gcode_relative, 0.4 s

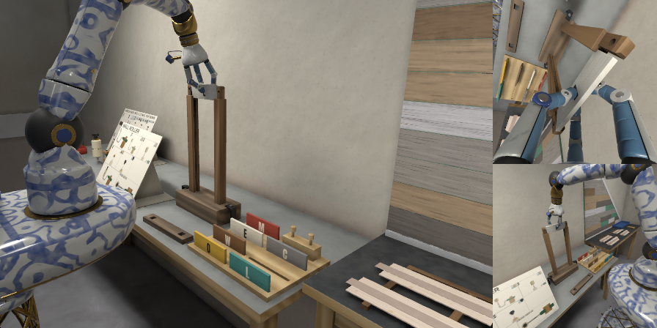R 581 165 414, 31 -1 -95, 95 -2 31, 19, tips 0 -4 145, 20 14 147, -20 13 147. Base. Camera -173 -824 497, 67 69 -27, 72 -70 2

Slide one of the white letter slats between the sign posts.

G91 G1 X1.5 Y-0.3 Z-9.5 A0.1 B2.7 C0.0 S16.2
